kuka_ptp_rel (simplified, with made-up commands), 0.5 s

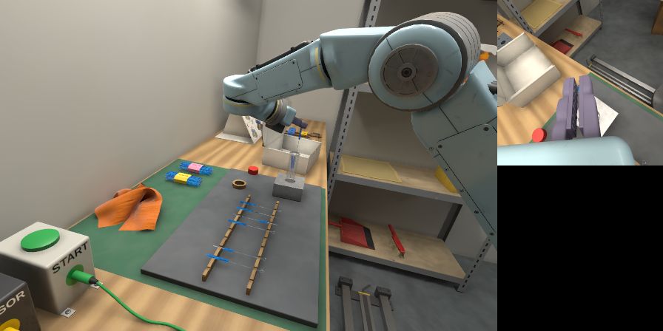R joints 10 39 -23 77 -86 110 -101, 475 -360 216, -66 -66 -37, -71 70 0, 4. Torso joints 373. Base. Camera 451 318 364, 20 -90 -39, -96 -25 10

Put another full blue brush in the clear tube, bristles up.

PTP_REL {A1 0.75, A2 3.40, A3 2.43, A4 4.07, A5 2.44, A6 -4.30, A7 8.66}
GRIP(19.5)
